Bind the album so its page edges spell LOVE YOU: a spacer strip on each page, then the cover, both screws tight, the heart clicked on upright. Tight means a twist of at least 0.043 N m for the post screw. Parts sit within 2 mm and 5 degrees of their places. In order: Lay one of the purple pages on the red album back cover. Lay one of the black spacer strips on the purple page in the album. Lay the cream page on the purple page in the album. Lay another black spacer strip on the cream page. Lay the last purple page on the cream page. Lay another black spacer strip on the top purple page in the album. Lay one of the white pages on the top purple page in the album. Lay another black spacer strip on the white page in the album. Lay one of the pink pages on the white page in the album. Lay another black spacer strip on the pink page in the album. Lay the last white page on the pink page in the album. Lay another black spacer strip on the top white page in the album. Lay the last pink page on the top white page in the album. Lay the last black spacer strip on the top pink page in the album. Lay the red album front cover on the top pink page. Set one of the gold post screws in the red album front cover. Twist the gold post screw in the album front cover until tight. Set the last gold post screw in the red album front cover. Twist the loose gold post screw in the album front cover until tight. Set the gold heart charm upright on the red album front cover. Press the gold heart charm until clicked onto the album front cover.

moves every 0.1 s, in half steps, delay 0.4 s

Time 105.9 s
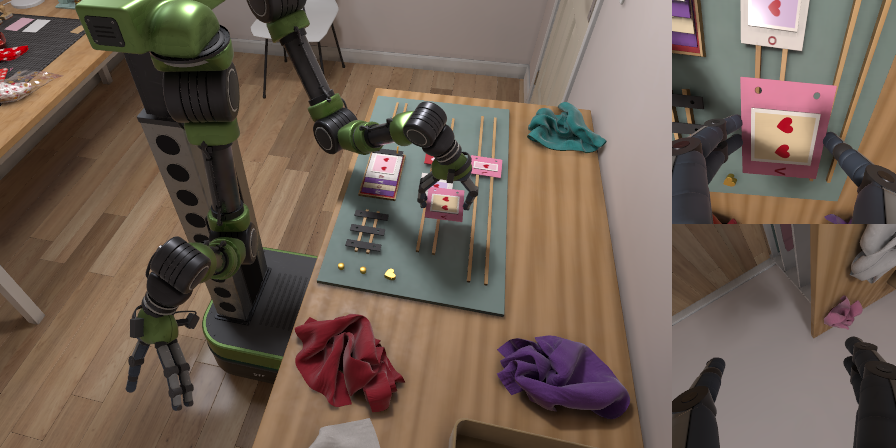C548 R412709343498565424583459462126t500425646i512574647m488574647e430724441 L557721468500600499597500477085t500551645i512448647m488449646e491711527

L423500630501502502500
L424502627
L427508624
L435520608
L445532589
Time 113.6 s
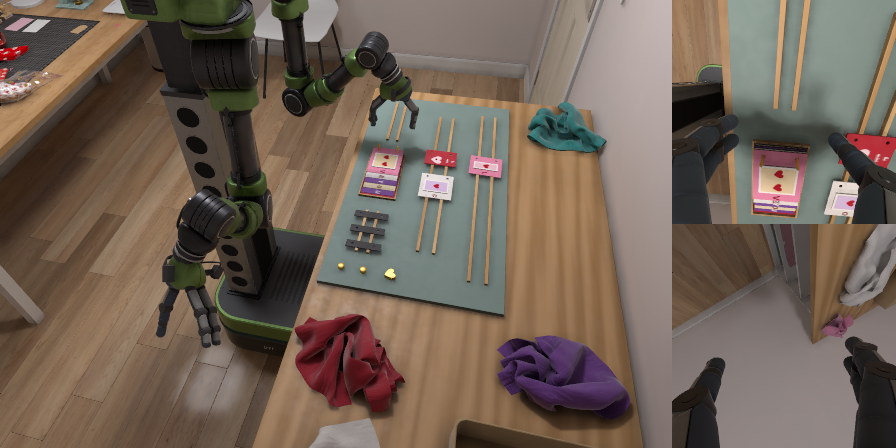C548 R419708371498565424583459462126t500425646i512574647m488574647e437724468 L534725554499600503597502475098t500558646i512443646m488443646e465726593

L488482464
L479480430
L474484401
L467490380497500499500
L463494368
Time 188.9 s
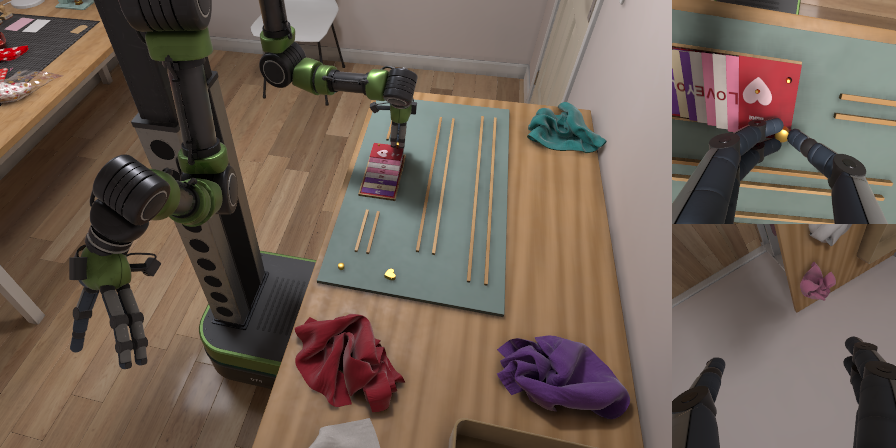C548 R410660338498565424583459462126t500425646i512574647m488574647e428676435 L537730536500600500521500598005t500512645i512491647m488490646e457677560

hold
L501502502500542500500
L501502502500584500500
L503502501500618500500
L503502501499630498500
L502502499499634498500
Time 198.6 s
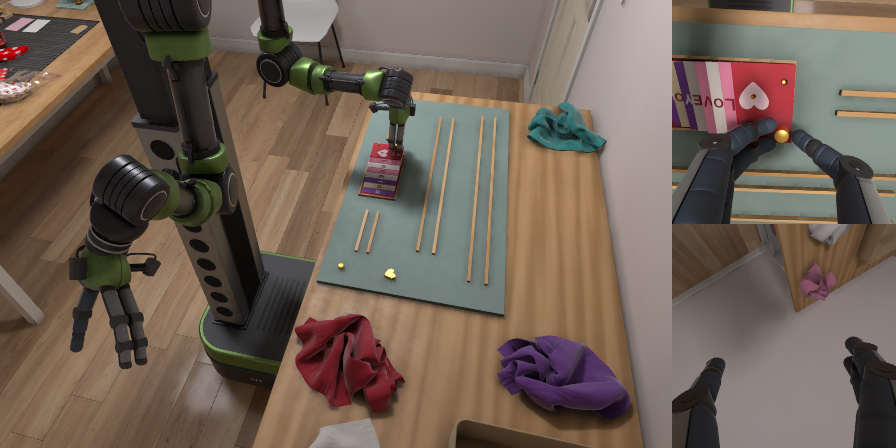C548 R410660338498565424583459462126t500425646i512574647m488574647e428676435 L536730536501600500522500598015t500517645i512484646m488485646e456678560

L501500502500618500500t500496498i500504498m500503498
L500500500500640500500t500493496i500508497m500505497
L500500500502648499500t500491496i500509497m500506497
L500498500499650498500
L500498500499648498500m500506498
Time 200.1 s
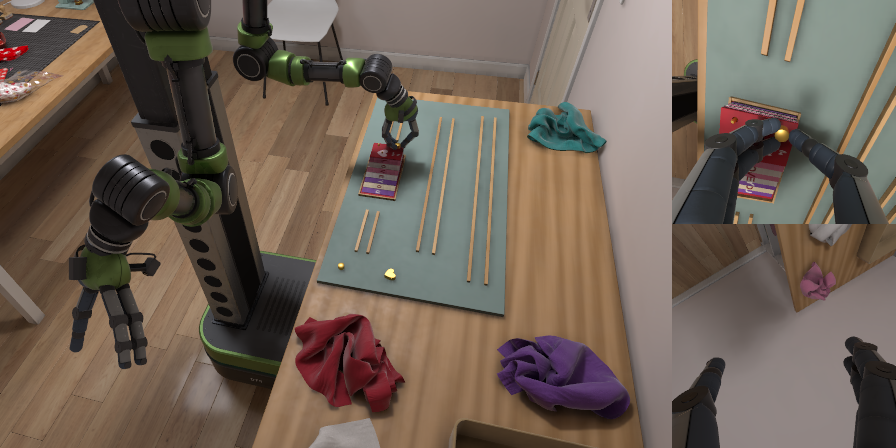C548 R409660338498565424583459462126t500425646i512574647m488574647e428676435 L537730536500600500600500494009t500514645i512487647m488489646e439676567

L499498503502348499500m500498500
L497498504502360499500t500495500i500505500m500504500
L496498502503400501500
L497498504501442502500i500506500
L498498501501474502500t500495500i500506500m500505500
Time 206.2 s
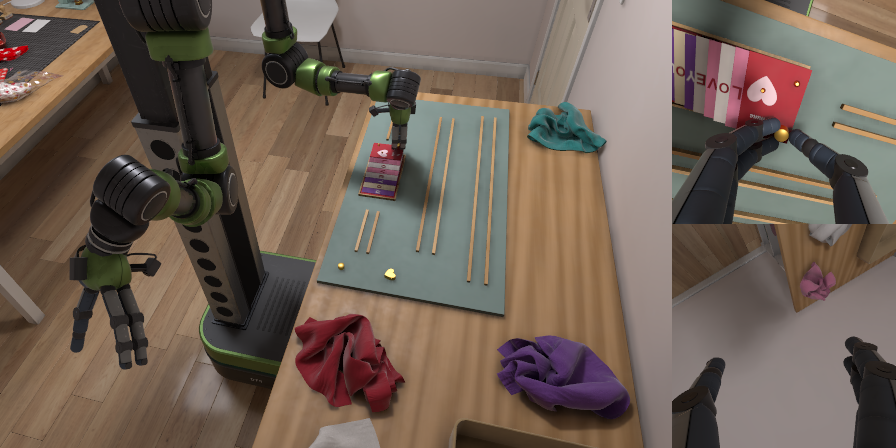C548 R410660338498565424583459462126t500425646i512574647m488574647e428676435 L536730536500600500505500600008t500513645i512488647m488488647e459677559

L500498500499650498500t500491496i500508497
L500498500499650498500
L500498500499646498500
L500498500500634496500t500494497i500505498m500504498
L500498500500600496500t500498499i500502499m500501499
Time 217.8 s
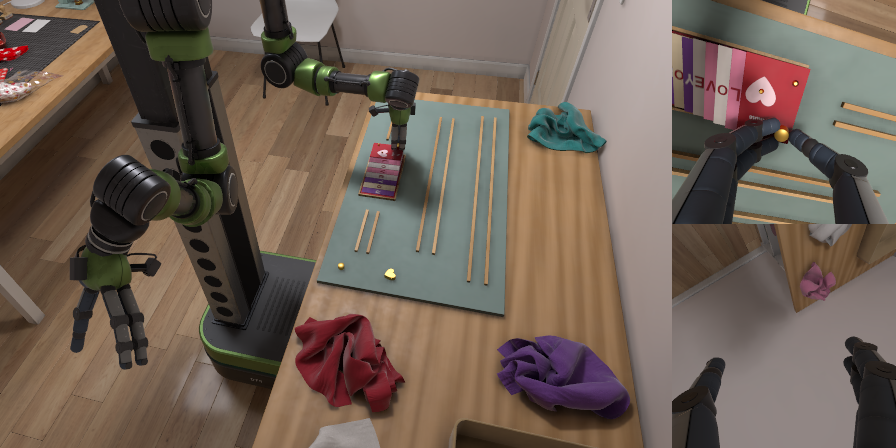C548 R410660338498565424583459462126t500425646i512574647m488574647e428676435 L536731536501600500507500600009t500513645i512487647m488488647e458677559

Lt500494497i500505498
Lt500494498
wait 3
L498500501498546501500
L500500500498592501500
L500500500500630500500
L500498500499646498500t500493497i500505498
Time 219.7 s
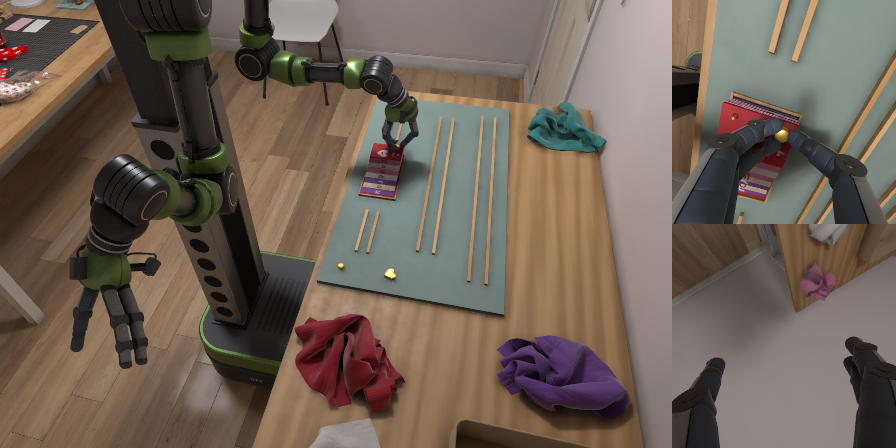C548 R410660338498565424583459462126t500425646i512574647m488574647e428676435 L537731535499600501600501493006t500513645i512490646m488490646e439676567

L500498504499358498500t500502500
L500498504501350497500t500501500
L500498504502348499500i500498500m500499500
L499498503502348499500m500498500
L499498503502368499500t500497501i500504501m500504501
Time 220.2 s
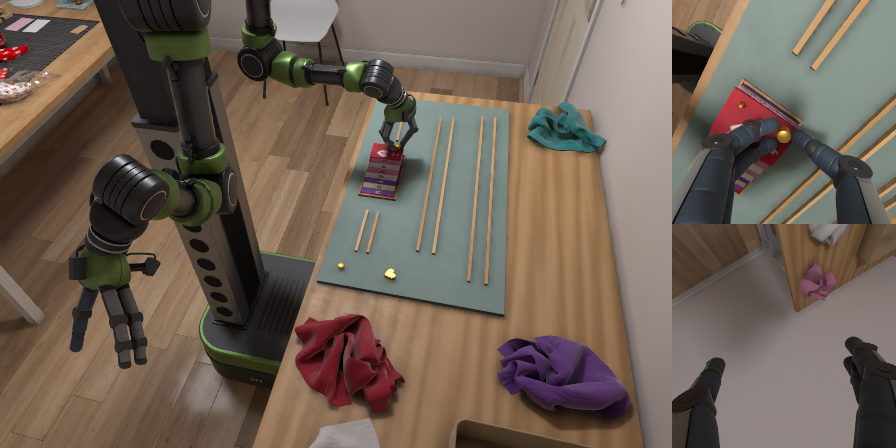C548 R409660338498565424583459462126t500425646i512574647m488574647e428676435 L536731536499600500593501538014t500517645i512485646m488485646e441676567

L496500502501408502500m500504501
L497502504501450502500t500496500i500505500
Lt500495500i500506500m500506500
L499500503500514500500t500495500i500502499m500501499
L501500502500562500500t500499500m500502499
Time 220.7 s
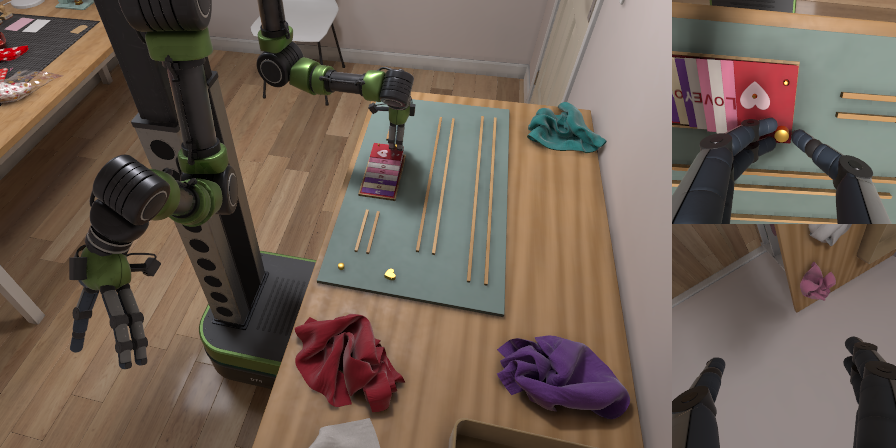C548 R410660338498565424583459462126t500425646i512574647m488574647e428676435 L536730536501600500519500598014t500516645i512485647m488485647e455678561

L501500502500606500500t500497498i500504498m500505498
L500500500500636500500t500494496i500507497m500508497
L500500500500646500500t500491496i500509497m500508497
L500500500500650500500t500491496
L500498500501648497500i500507498
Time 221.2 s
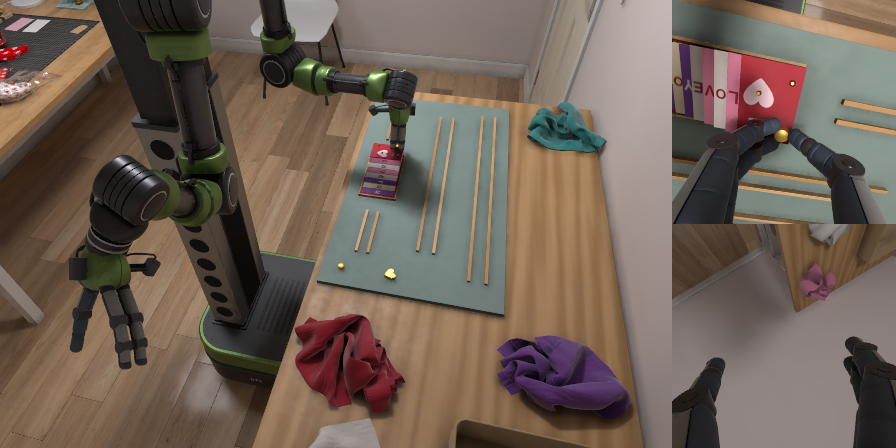C548 R410660338498565424583459462126t500425646i512574647m488574647e428676436 L536731536500600500522500598008t500513646i512488647m488488647e457677559

L500498500500642496500i500506498
L499498498498628496500t500494498i500504499m500504499
L500496500498592496500t500498499i500501499m500501499
L500494500498546496500t500501500i500499500m500499500
L499494503499482498500t500502500i500498500m500498500
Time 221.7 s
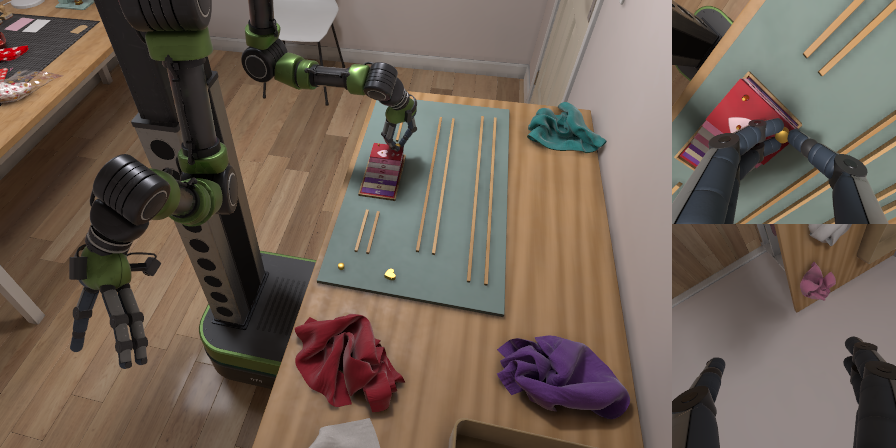C548 R410660338498565424583459462126t500425646i512574647m488574647e428676435 L537731536498600500594501535005t500513645i512491646m488490646e444677566

L499496503499426498500t500503500i500497500m500497500
L499498503500386500500t500504500i500496500m500496500
L500500504499364498500
L500498504499354498500i500496500m500497500
L500498504501350497500i500497500m500498500
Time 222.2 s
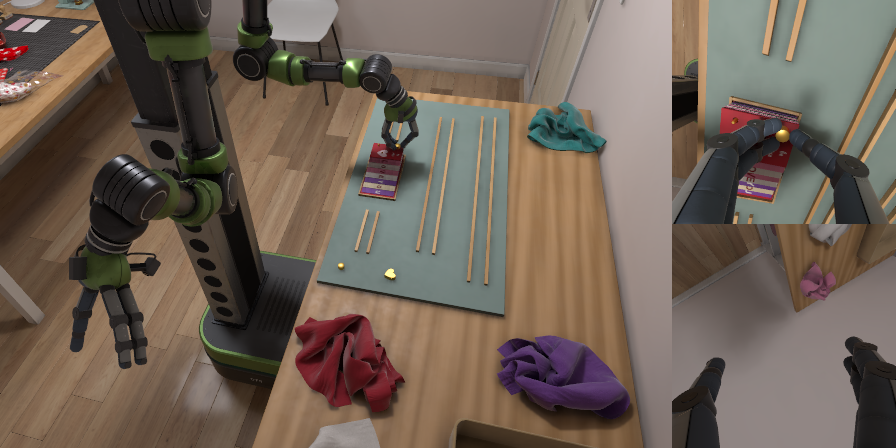C548 R409660338498565424583459462126t500425646i512574647m488574647e428676435 L537730536500600500600500495009t500515645i512489647m488488647e438676567

L499498503502348499500m500498500
L497498504502352499500t500498500i500503500m500502500
L497500504502382499500t500496500i500505500m500505500
L497502504501424502500t500496500i500505500
L499502503501464502500t500496500i500506500m500505500
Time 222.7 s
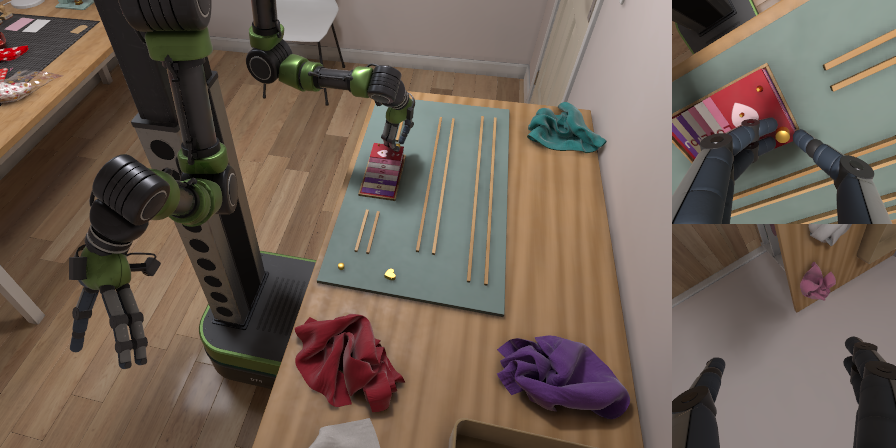C548 R409660338498565424583459462126t500425646i512574647m488574647e428676435 L536731536500600499564501577017t500518645i512484647m488484646e448677565

L498500501501490502500t500496500i500506500m500500499
L498500501500534500500t500496501i500500499m500499500
L501500502500582500500t500498499i500502499m500503499
L501502502498622501500t500495497i500505497m500506498
L503500501500642500500t500493496i500507497m500507498
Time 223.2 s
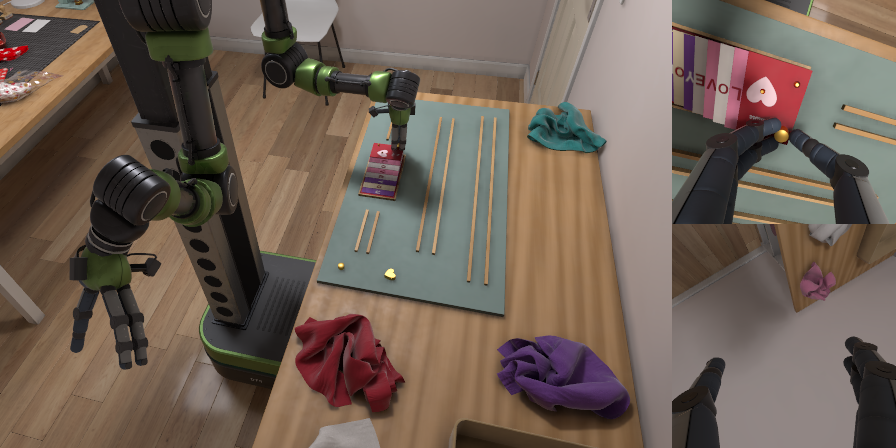C548 R410660338498565424583459462126t500425646i512574647m488574647e428676435 L536731536500600500505500600009t500514645i512489647m488488647e458677559

L500500500500648500500m500507498
L500498500501648497500t500492497i500506498m500507498
L499498498501644497500
L499498498498640496500i500504499
L499496498498614496500t500496498i500502499m500503499
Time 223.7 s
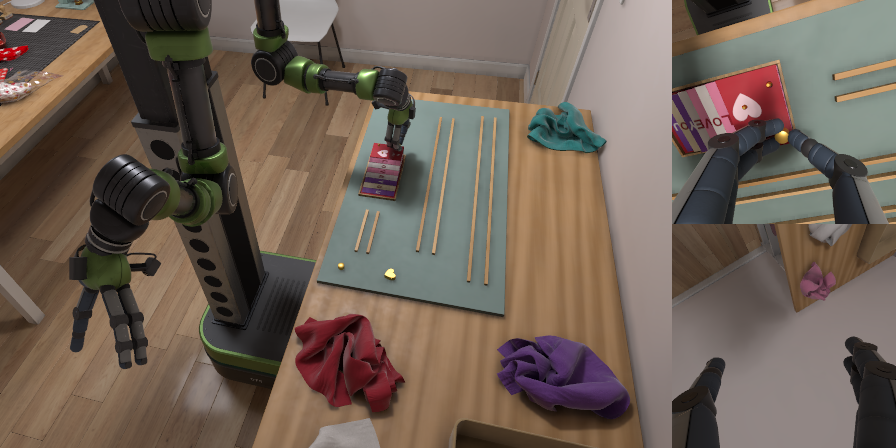C548 R410660338498565424583459462126t500425646i512574647m488574647e428676436 L537731536499600500563501577005t500513645i512491646m488489646e451677563

L500494500498578496500t500499500i500499500m500499500
L500494500498520496500t500501500i500498500m500498500
L498496501499458498500t500502500i500497500m500497500
L499498503500408500500t500504500i500497500m500496500
L499498503500374500500i500497500
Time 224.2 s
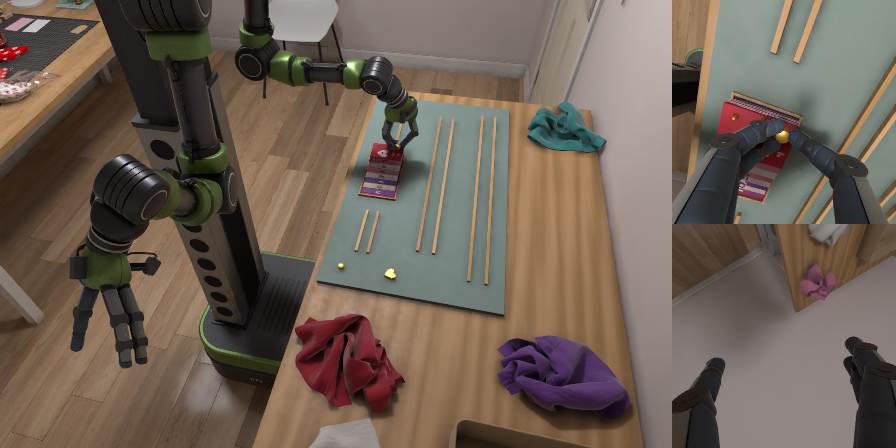C548 R410660338498565424583459462126t500425646i512574647m488574647e428676435 L537731536499600501600501495006t500514645i512492646m488489646e439676567

L500498504499358498500
L500498504501352497500i500496500m500498500
L500498504501350497500i500496500
L500498504502348499500
L497498504502360499500t500495500i500504500m500505500
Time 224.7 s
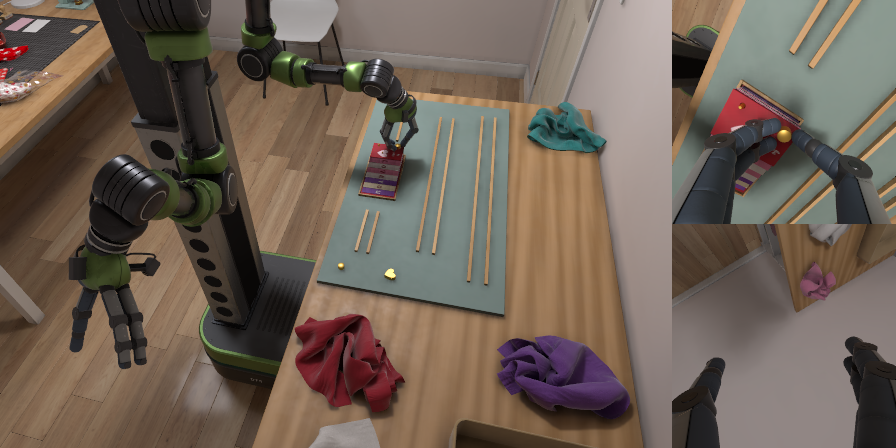C548 R409660338498565424583459462126t500425646i512574647m488574647e428676435 L536731536499600500594501534014t500518645i512488646m488485646e441676567

L497500504501398502500i500504500m500505500
L497502504501442502500m500505500
Lt500495500i500504500m500505500
Lt500495500i500501501m500500499
Lt500499499i500499500m500502499
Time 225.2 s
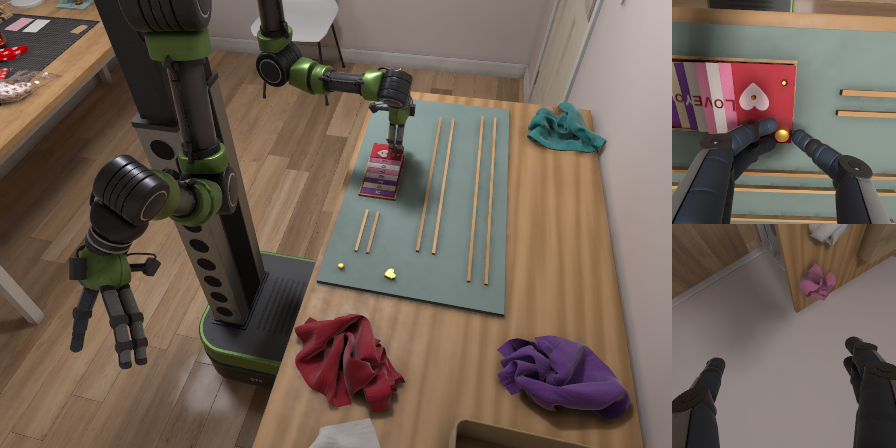C548 R410660338498565424583459462126t500425646i512574647m488574647e428676435 L536730536501600500522500598013t500516645i512486646m488485647e455678561

L496502502500498500500t500496498i500503499m500505498
Lt500493496i500506497m500509497
L498500501t500492496i500507497m500509497
L498500501500502500500m500509497
L498500501500534500500t500492497
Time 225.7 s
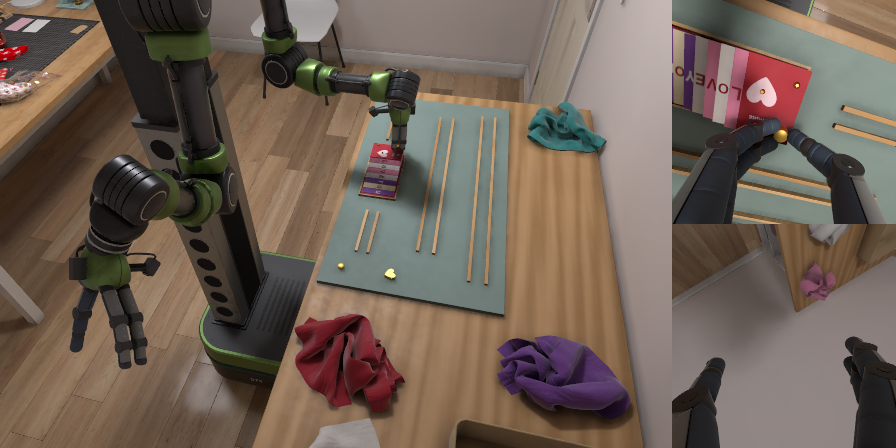C548 R409660338498565424583459462126t500425646i512574647m488574647e428676436 L536731536500600500505500600008t500512645i512488647m488487647e459677559

L498500501500578500500
L500500500500618500500
L500500500500640500500
L500500500500648500500
L500500500500652500500
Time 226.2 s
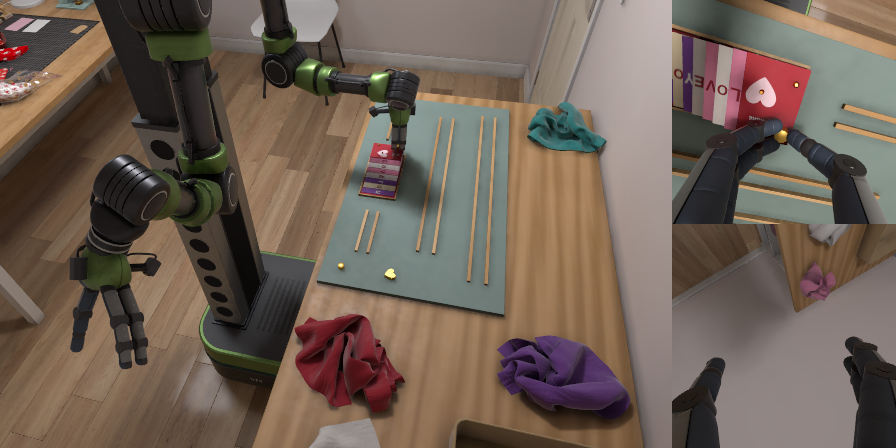C548 R410660338498565424583459462126t500425646i512574647m488574647e428676435 L536731536500600500512500599005t500512644i512490645m488489646e458677559

L499498498501648497500
L499498498500642496500
L499498498500618496500t500495498i500502500m500503499
L502496499498582496500t500499500i500501500m500501500
L500494500498528496500t500501500i500499500m500498500
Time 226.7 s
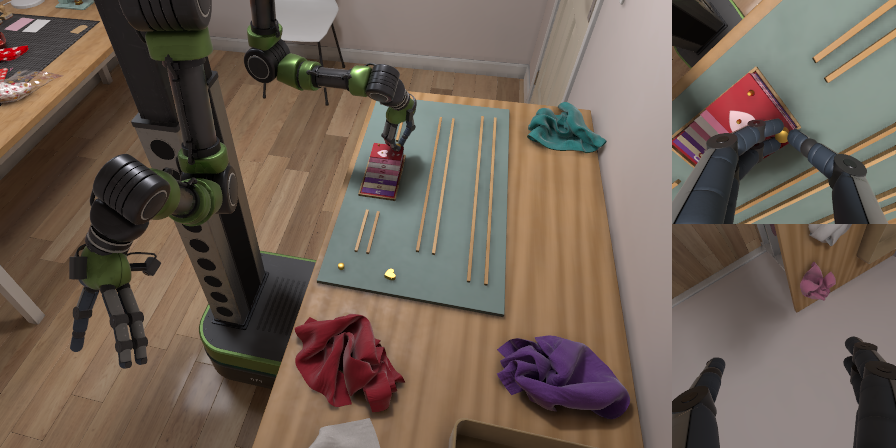C548 R410660338498565424583459462126t500425646i512574647m488574647e428676436 L537731536498600500588502548005t500512645i512491645m488490646e446677565

L501496502499464498500t500503500i500498499m500497500
L499496503500412500500t500504500i500497500m500496500
L500498504500378500500i500497500m500496500
L500498504499360498500
L500498504501352497500t500501500i500497500m500497500
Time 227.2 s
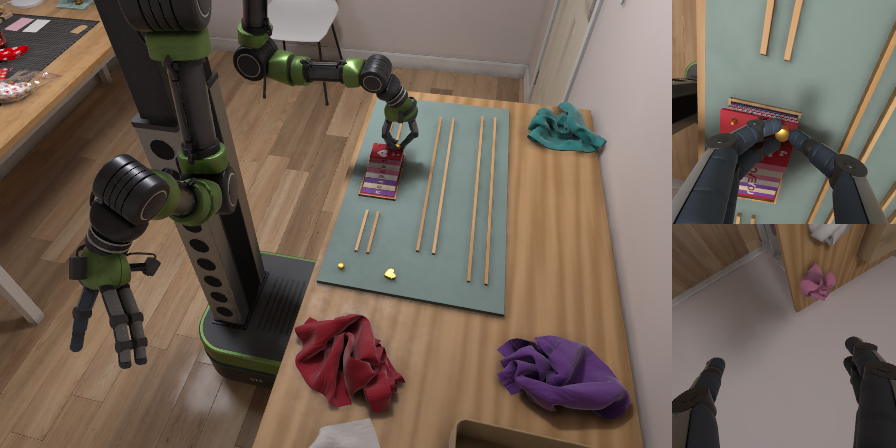C548 R409660338498565424583459462126t500425646i512574647m488574647e428676435 L537731535500600500599500489008t500514645i512489646m488489646e438676567

L500498504501350497500t500501500i500497501
L499498503502348499500i500497501m500498500
L499498503502358499500t500495500i500503501m500505500
L499500503502396499500t500495500m500505500
L497502504501438502500t500495500i500505500
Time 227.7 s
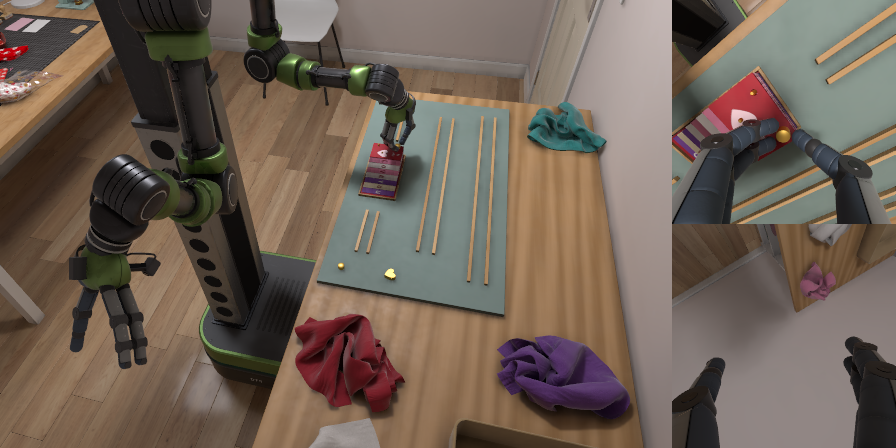C548 R409660338498565424583459462126t500425646i512574647m488574647e428676435 L536730536499600499574501567016t500518645i512485646m488484646e446677565

L496502502501472502500t500495500i500506500m500505500
L496502502t500497500i500501500m500505500
Lt500499500i500501500m500501500
L499502503500510500500t500496498i500504498m500502499
L499502503498550501500t500492496i500507497m500505497
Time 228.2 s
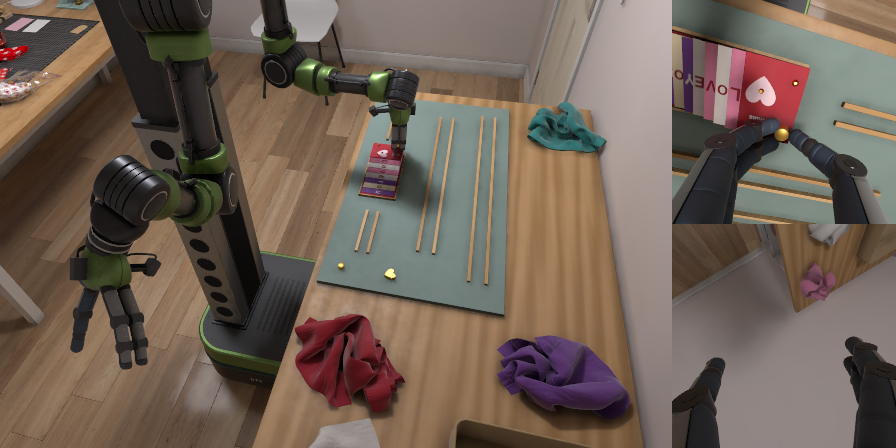C548 R410660338498565424583459462126t500425646i512574647m488574647e428676435 L536731536501600500507500600009t500513646i512487647m488488646e458677559

L500500500498596501500t500490495i500509496m500507496
L500500500500630500500i500508497m500506497
L500498500499646498500m500505498
L500498500501650497500
L499498498499650498500m500504499
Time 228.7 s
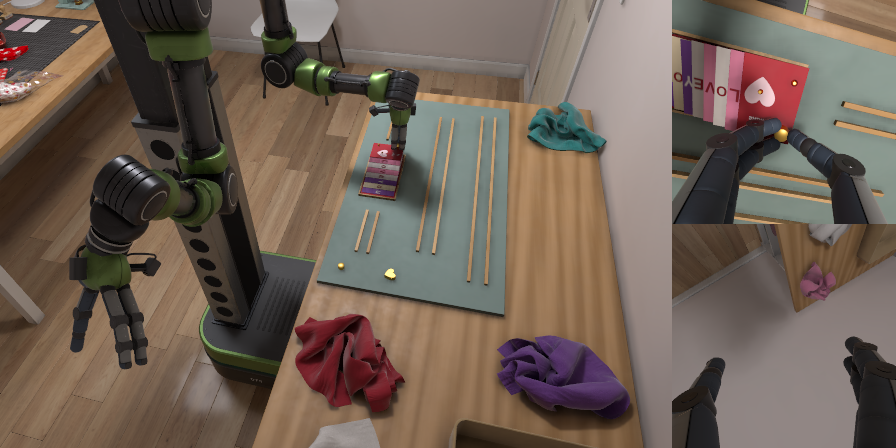C548 R410660338498565424583459462126t500425646i512574647m488574647e428676436 L536731536500600500517500599005t500512645i512489647m488490646e458677559

L499500498501644497500
L497500499500636496500t500492497i500507497m500501499
L498498501500604496500t500497499i500503499m500499500
L499494503498564496500t500501500i500501500m500497501
L498496505499502498500t500502500i500499500m500495501
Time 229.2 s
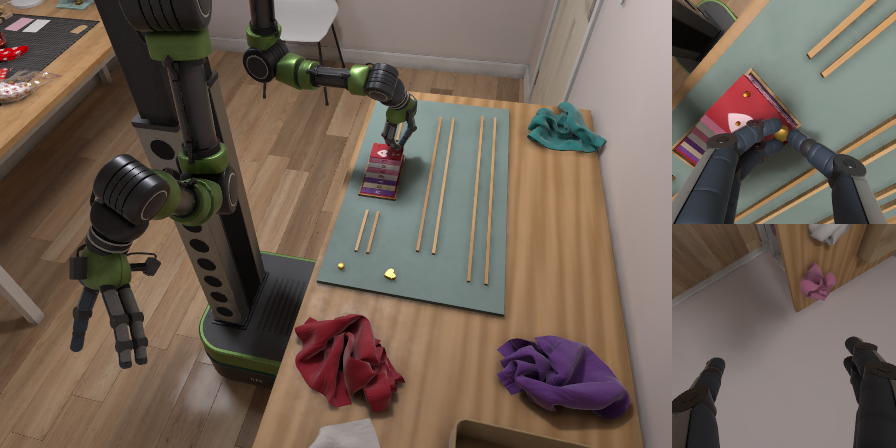C548 R410660338498565424583459462126t500425646i512574647m488574647e428676435 L537731536498600500591502541004t500512645i512489647m488493645e445677566

L498496505499444498500t500503500i500498499m500494501
L498498505500396500500t500504500i500497499m500493501
L500498504499370498500
L500498504499356498500
L502498504501350497500
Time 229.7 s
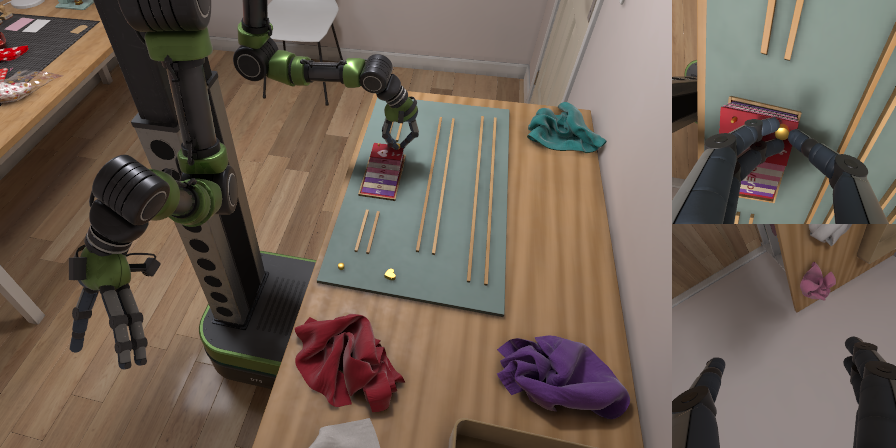C548 R409660338498565424583459462126t500425646i512574647m488574647e428676435 L537730535500600500600500492007t500514645i512487647m488493644e438676567

L501498502501372497500t500496500i500505500m500502501
L501500502502412499500i500505500
L499502503502452499500i500505500m500502501
Lt500496501i500505500m500503501
Lt500501500i500501500m500504500
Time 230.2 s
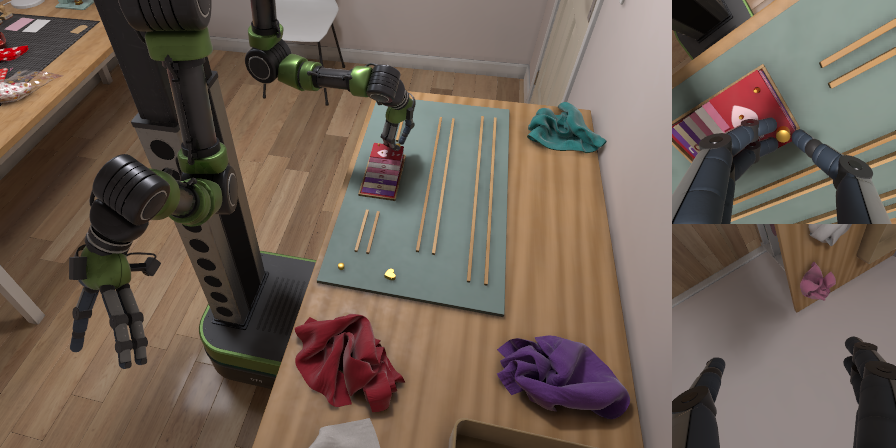C548 R410660338498565424583459462126t500425646i512574647m488574647e428676435 L536730536500600499568501573015t500517645i512484647m488487645e447677565

Lt500499500m500501500
L498502501498526501500t500496498i500504498m500502498
L500502500498570501500t500493497i500506498m500504498
L500502500500612500500t500493497
L500500500500636500500t500493497
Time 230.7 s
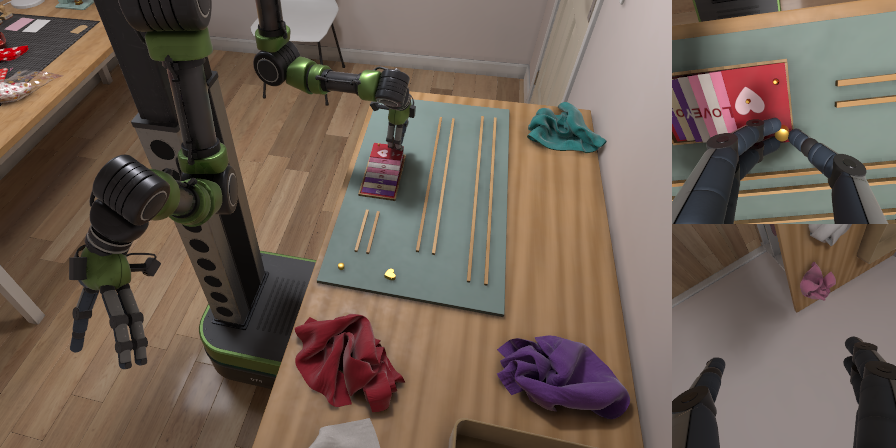C548 R409660338498565424583459462126t500425646i512574647m488574647e428676435 L537731536501600500544499590008t500514646i512488647m488489647e453677562

L500498500502644499500t500493497i500507497m500504498
L500498500499640498500t500492497i500508497
L500498500500624496500t500491497
L501498502500584496500i500510496m500500501
L499498503498546496500m500499501
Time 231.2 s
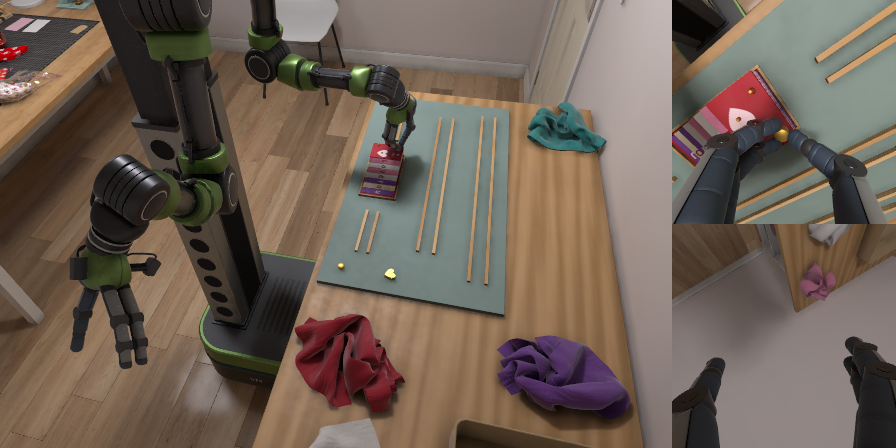C548 R410660338498565424583459462126t500425646i512574647m488574647e428676435 L537731536499600500586501551005t500512645i512489647m488492646e446677565

Li500511495
hold
L499500503
hold
Lt500494498m500498501
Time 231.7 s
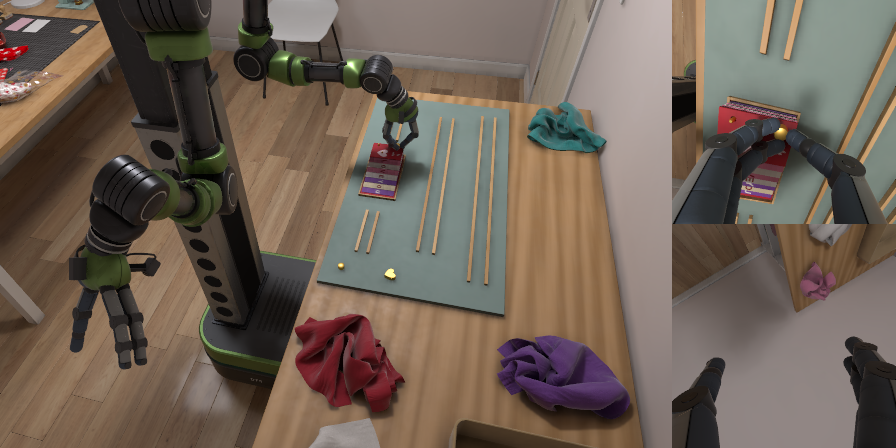C548 R409660338498565424583459462126t500425646i512574647m488574647e428676435 L537731535500600501599500488003t500511644i512487647m488495645e439676567

L497498504t500497499i500505498m500499500
L497496504t500501500i500499500
Lt500502500i500498500m500498500
Lt500503500i500497500m500496501
L497498504500474500500t500504500i500496500m500495501
L497498504500438500500t500506500i500495499m500489501
L500500504500406500500i500497500m500487502
L502498504500390500500
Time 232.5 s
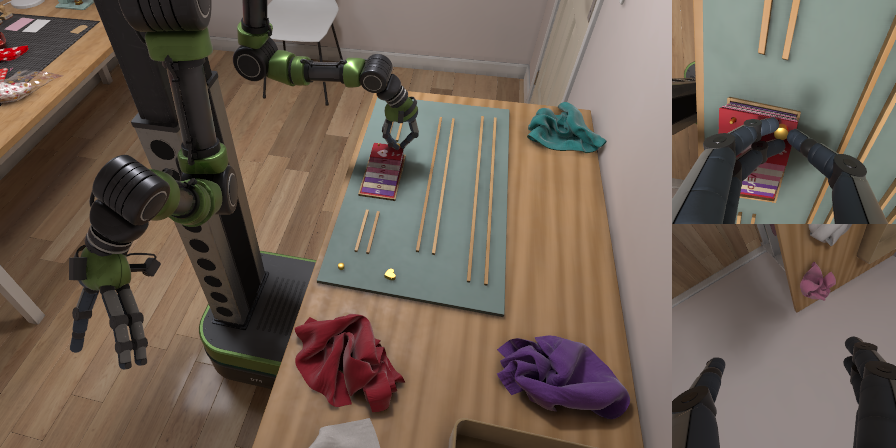C548 R410660338498565424583459462126t500425646i512574647m488574647e428676435 L537730535500600500599500487005t500513645i512485647m488495644e438676567

L502498504501410497500m500495501
L501498502501442497500t500501501m500499501
hold
Li500500499
hold
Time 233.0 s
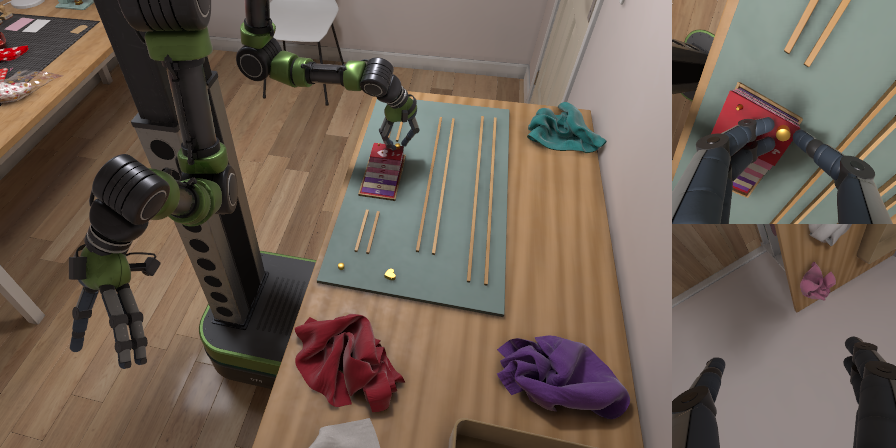C548 R409660338498565424583459462126t500425646i512574647m488574647e428676435 L537730536499600500596501527020t500519645i512481647m488482646e441676567

hold
Lt500499500i500501500m500502500
hold
L499500503t500494500i500504501m500506500
L499502503i500504501m500506500
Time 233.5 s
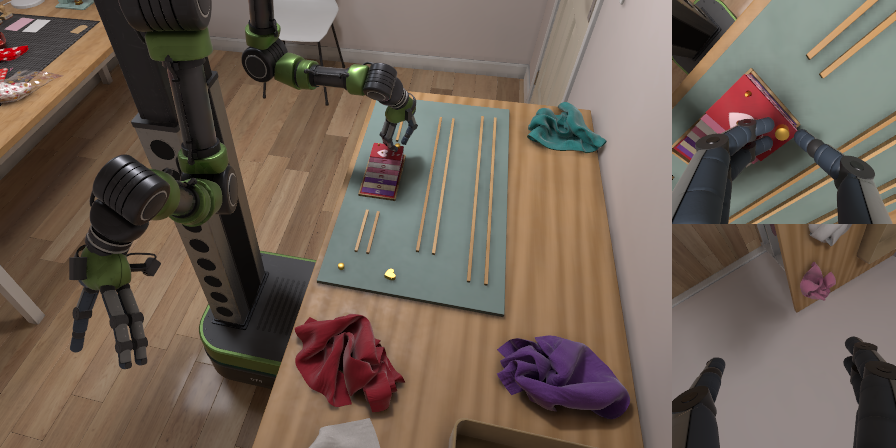C548 R410660338498565424583459462126t500425646i512574647m488574647e428676435 L537730536500600500586500550022t500520646i512481646m488481647e444677566

L499504503t500494500i500505500m500506500
L499508503t500494500i500506500m500506500
L499508503t500494500i500506500m500506500
Lt500500499i500506499m500501499
L498506501500506500500t500493497i500505498m500505498
L498506501500522500500t500485493i500511495m500511495
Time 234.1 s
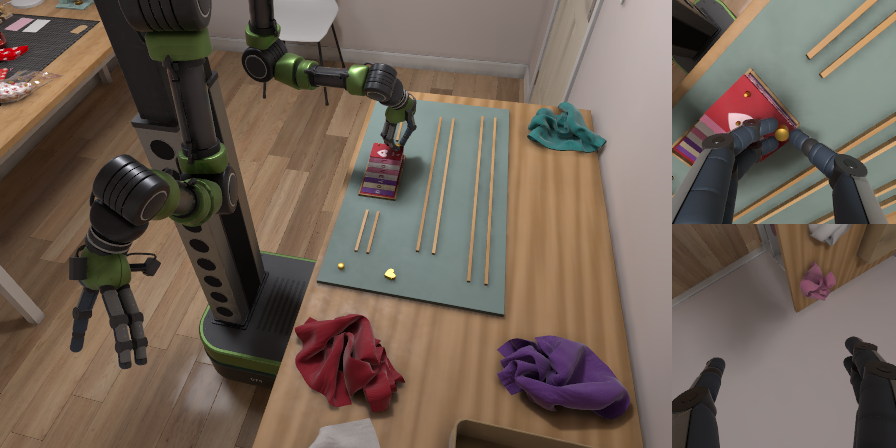C548 R410660338498565424583459462126t500425646i512574647m488574647e428676435 L537731536500600500587500550010t500514646i512486647m488488647e444677566

L501504502500540500500t500478489i500515493m500516493
L499504503500552500500t500478489i500516493
L498504501500558500500
L498504501500560500500i500517493
L496504502500560500500i500517492
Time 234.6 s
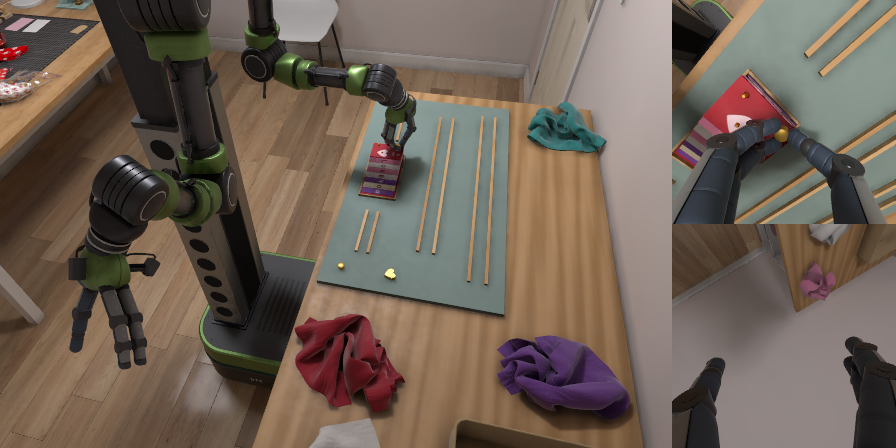C548 R409660338498565424583459462126t500425646i512574647m488574647e428676436 L537731536500600500589500545004t500511645i512489647m488491646e444677566

L496504502500560500500i500518492m500508496
L496502502499554498500
L496502502499538498500i500519492m500503499
L497504504499522498500m500499501
Li500521490
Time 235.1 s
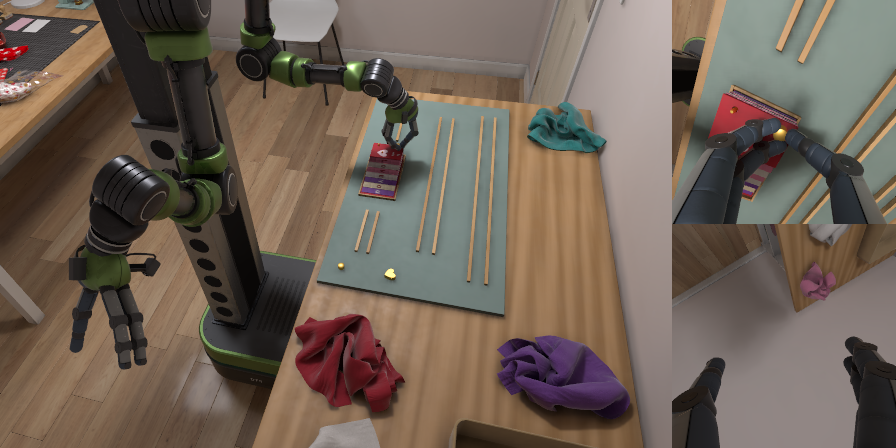C548 R409660338498565424583459462126t500425646i512574647m488574647e428676435 L537731535500600500600500508000t500510645i512488646m488497644e440676567

L496504505500504500500
Li500520491
Lt500483491
L496502505t500492497i500509497
L495500503t500501500i500499500
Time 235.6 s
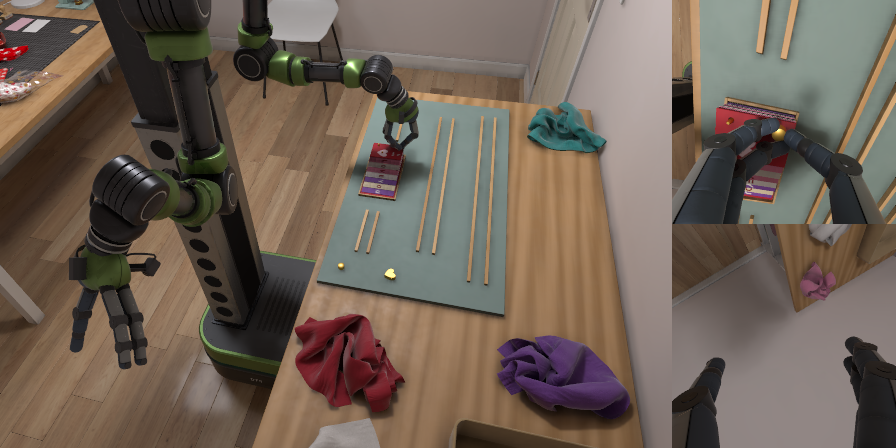C548 R409660338498565424583459462126t500425646i512574647m488574647e428676435 L538731535501600500599499487000t500509644i512487647m488500643e438676566

L495498503t500502500i500498500m500498500
L496496505500496500500t500503500i500497500m500496501
L496494505500494500500t500503500i500496500m500494501
L497492504500490500500i500499500m500490503
L496478502500490500500t500509500i500492500m500478504
L497460499500490500500t500510500i500494500m500473504
